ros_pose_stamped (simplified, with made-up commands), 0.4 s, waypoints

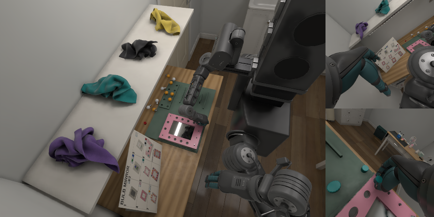R 252 -97 55, 0 0 -100, -96 -28 0, 19, tips 15 29 124, 24 62 126, 6 64 125, -10 40 66. L 71 374 574, 0 0 -100, -100 0 0, 96, tips 15 12 123, 21 -106 124, 4 -106 125, -13 -107 122. Base. Camera 159 537 1250, 28 -47 -84, -93 -36 -11
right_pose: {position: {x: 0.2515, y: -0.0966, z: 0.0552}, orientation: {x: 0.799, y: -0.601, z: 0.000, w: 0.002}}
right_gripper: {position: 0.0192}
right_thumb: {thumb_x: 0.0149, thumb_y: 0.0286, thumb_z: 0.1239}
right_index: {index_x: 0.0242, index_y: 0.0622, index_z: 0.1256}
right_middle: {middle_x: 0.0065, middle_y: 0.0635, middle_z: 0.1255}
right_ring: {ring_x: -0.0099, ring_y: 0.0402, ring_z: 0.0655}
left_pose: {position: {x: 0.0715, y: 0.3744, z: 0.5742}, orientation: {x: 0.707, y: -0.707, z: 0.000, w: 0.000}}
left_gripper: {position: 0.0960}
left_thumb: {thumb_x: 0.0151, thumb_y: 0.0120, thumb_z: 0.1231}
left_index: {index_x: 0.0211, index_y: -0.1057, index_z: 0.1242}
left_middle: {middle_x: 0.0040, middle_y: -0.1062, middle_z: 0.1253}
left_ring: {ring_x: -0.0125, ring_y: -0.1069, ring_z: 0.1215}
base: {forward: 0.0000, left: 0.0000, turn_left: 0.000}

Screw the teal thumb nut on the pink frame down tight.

right_pose: {position: {x: 0.2522, y: -0.0978, z: 0.0551}, orientation: {x: 0.461, y: -0.887, z: -0.001, w: -0.003}}
right_gripper: {position: 0.0031}
right_thumb: {thumb_x: 0.0170, thumb_y: 0.0424, thumb_z: 0.1201}
right_index: {index_x: 0.0221, index_y: 0.0538, index_z: 0.1236}
right_middle: {middle_x: 0.0060, middle_y: 0.0554, middle_z: 0.1223}
right_ring: {ring_x: -0.0099, ring_y: 0.0402, ring_z: 0.0609}
left_pose: {position: {x: 0.0715, y: 0.3743, z: 0.5742}, orientation: {x: 0.707, y: -0.707, z: 0.000, w: 0.000}}
